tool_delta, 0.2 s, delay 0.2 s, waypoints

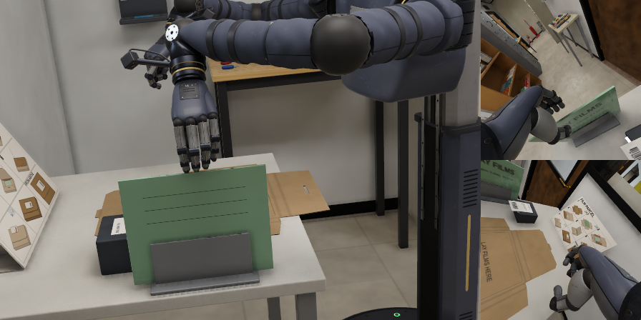R -212 366 1601, 0 100 0, -73 0 -69, 28, tips 16 17 106, 16 77 108, 6 44 75, -10 40 67, -21 39 59. L -122 378 1078, 0 100 0, -9 0 100, 36, tips 15 -21 124, 21 -72 125, 4 -72 125, -12 -73 122, -27 -75 109. Camera 616, -3 34 94, 100 9 0

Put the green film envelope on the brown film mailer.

R500499500500500502499t500500500i500500499m500500500r500500500l500500501 L500500515500500500491t500495500i500504500m500504500r500505500l500504500
